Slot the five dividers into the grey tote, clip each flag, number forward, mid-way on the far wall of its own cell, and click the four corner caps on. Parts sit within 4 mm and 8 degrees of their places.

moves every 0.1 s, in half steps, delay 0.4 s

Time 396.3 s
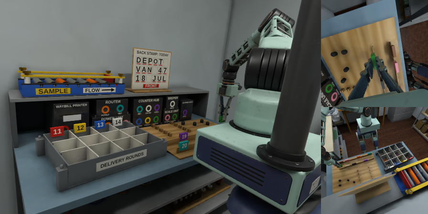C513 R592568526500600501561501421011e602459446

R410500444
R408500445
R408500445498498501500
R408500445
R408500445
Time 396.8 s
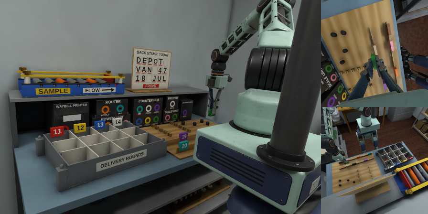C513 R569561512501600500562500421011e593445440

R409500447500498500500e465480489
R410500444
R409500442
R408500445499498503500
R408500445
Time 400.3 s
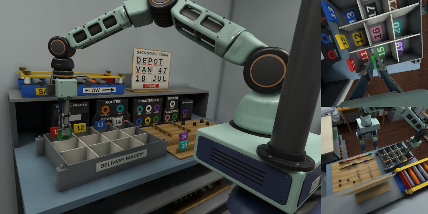C513 R420569422500600500567500426011e500462419

R498512501e502510511
R500512500
R500514500
R500516500
R500518500
R502524499
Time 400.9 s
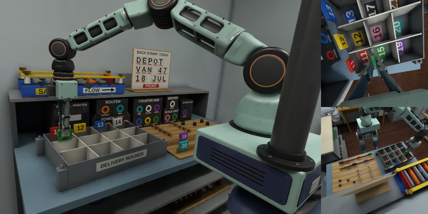C513 R420572422500600499567500426011e500464421

R502530499
R502532499
R502534499
R502534499
R502530499
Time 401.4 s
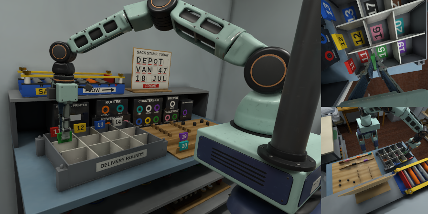C513 R419574422499600499567500426011e499465421

hold
hold
R503516501
R503504501499500498516
R503500501
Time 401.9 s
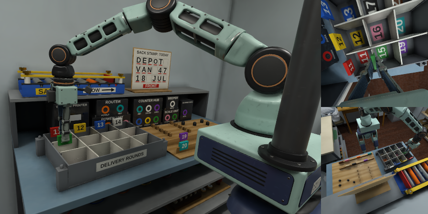C513 R419575422499600500567500426011e498466421

R502500499500500500500
hold
hold
hold
R500480500
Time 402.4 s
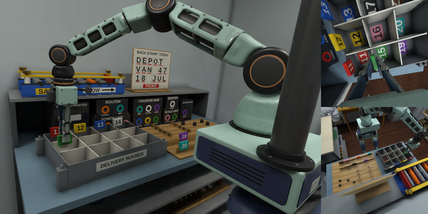C513 R420576422500600499567500426027e499465421

R504460502
R525452513
R550456523
R575472535500502500500
R591492542
R597502545499502498500
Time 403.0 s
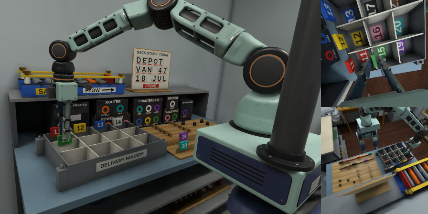C513 R421570422499600499567500426027e502460421

R597500545e568462528
R595500544
R597502545
R596500543499502498500
R596500543
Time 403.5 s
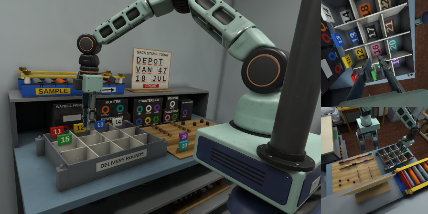C513 R446565434499600500566501425027e520446427

R595500544501502497500
R597500545
R597500545
R597502545499502498503
R596502546
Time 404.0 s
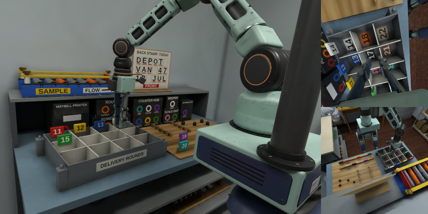C513 R470565445499600499566500425027e538437430

R597500545
R597500545500502500500e562490501
R596500543e562494501
R596500543501502497500e558494498
R595500544e553496497
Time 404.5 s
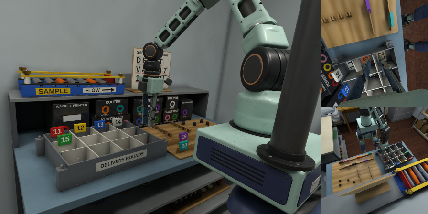C513 R497565457499600499565500424030e555432430

R597500545
R596500543500502500500
R596500543
R596502543
R597502545501502497500
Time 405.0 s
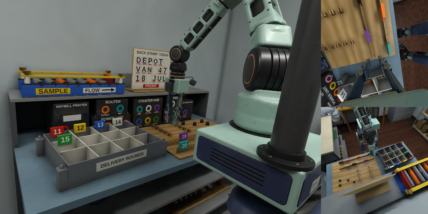C513 R524565469500600500564500423030e572431430

R596500546
R597498545
R597500545500502500500
R596500543
R596502543502502499503
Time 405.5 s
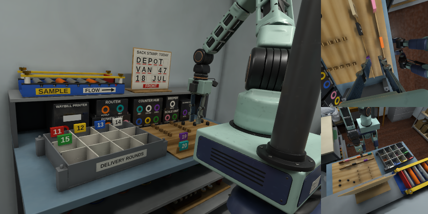C513 R553565483500600500562500422030e586433429

R596506543
R588516541e546534513
R568536532
R544552521
R521548510
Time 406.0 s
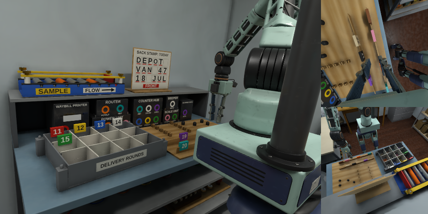C513 R578565494499600500561500421033e599438430

R505534504
R500518500
hold
hold
hold
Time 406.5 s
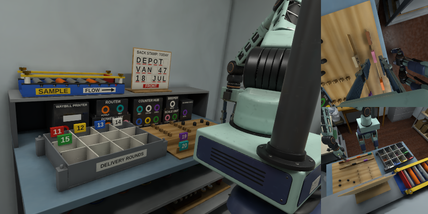C513 R591576500499600500561500421033e606447436

R500500500500502500500
hold
hold
R498512501
R498524501500498500496
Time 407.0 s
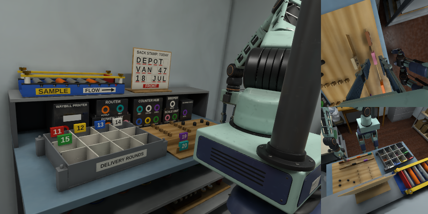C513 R591577500500600500561500421033e605448436

R499528503
R501528502500500500495
R500526500
R500520500
R500510500
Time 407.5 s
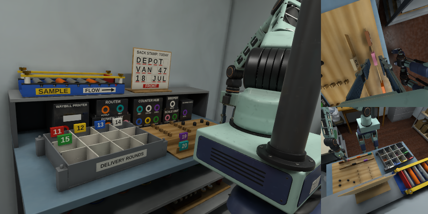C513 R591581500500600500561500421029e606450438

hold
R500500500
hold
R500500500500500500473
hold
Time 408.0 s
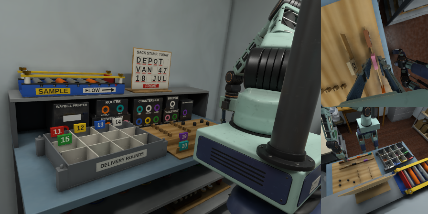C513 R591586500500600500561500421027e606453440

hold
hold
hold
hold
hold
hold
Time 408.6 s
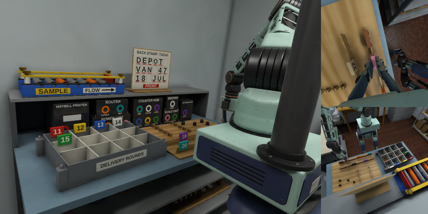C513 R591586500500600500561500421011e606453440

R500480500
R500458500
R497434499
R493420497
R475416487
R450424477
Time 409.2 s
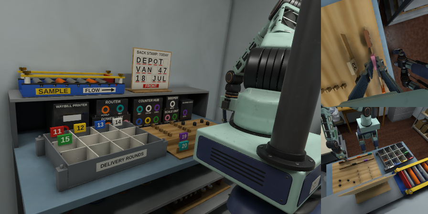C513 R591581500500600500561500421011e605450438

R424454470
R408482464497498499500
R401496461
R403500460500498500500e463484498
R402502458e463486498
